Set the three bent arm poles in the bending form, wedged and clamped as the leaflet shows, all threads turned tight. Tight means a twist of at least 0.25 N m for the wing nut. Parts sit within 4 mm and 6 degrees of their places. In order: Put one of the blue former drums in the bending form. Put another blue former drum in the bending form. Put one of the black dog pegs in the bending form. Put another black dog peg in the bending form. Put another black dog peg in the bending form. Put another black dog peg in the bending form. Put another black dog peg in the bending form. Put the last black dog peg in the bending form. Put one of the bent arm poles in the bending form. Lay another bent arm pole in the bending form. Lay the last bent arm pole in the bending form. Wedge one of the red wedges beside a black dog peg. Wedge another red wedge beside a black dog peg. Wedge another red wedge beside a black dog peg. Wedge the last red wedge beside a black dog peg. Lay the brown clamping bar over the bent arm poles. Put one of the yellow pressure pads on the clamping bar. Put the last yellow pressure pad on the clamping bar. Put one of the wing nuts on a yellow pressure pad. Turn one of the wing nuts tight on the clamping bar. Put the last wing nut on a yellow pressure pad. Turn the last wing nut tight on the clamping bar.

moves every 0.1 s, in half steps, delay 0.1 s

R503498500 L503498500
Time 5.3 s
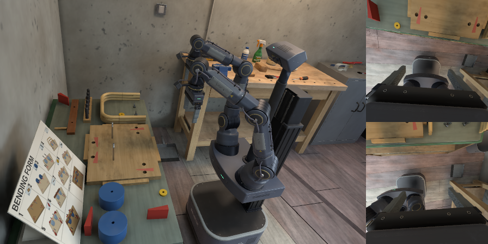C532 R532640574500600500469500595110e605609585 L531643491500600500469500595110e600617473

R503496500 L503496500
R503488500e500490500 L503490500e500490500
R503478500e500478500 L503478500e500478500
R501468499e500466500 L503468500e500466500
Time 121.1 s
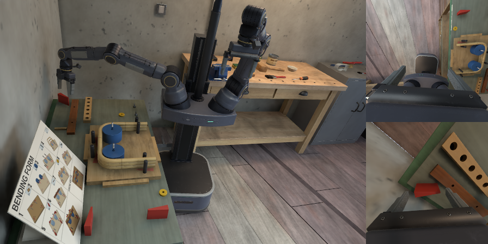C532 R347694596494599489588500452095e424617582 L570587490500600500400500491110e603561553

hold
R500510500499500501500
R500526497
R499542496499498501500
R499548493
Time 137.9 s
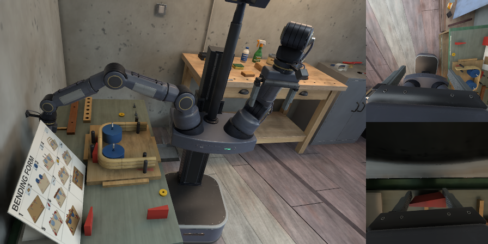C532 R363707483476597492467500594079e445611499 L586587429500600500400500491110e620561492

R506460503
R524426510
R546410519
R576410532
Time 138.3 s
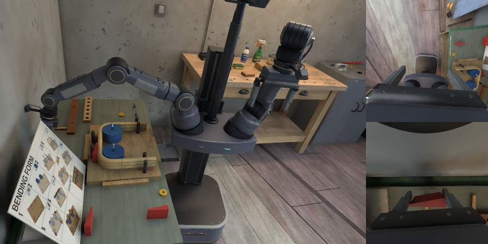C532 R366697484476597492467500594079e447605500 L586587429500600500400500491110e620561492

R601430544500498500500
R614446548
R618452547
R618454547
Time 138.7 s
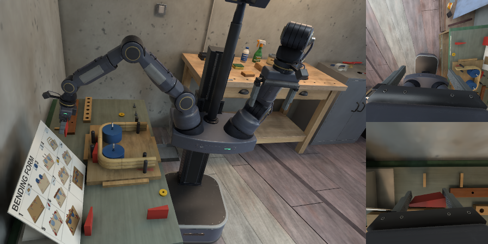C532 R386683492475596491466499594079e461581505 L586587429500600500400500491110e620561492

R617456548499498499500
R607464544
R590476538
R562502526
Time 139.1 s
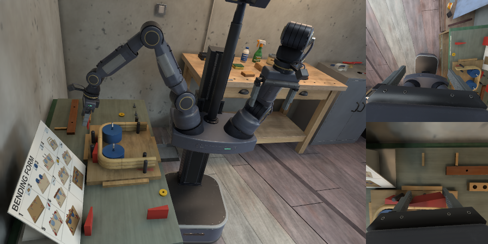C532 R409675501475596491465500594079e478565512 L586587429500600500400500491110e620561492

R534526515
R511534506
R503524503
hold
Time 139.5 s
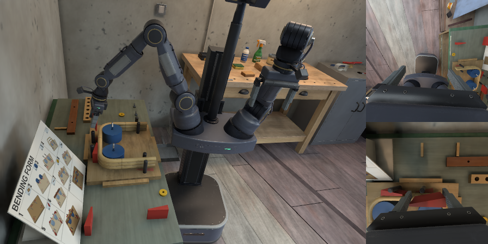C532 R415680503476597491465500594079e481563514 L586587429500600500400500491110e620561492

R503502503
hold
hold
R500506506501498499500
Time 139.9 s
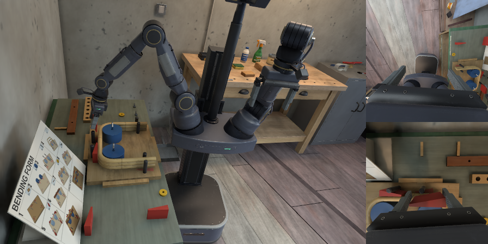C532 R416681503476597491465500594079e480564513 L586587429500600500400500491110e620561492

R500518508
R501534507
R501546504
R501558501
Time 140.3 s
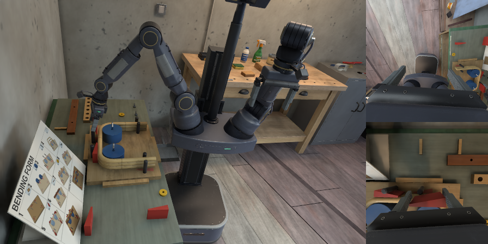C532 R415686504477597491464500593079e477566513 L586587429500600500400500491110e620561492

R503566500
R506558494
R509544486
R510522482
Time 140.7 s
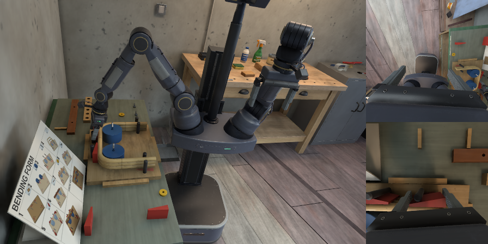C532 R416699503477597491464500593079e468573512 L586587429500600500400500491110e620561492

R512506480
R507498487
hold
hold
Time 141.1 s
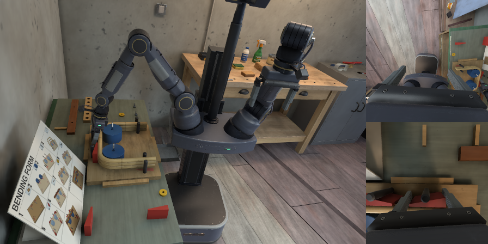C532 R417701500476597491464500593079e467574509 L586587429500600500400500491110e620561492

hold
R501498501500500500510
R501498501500500500509
hold
hold
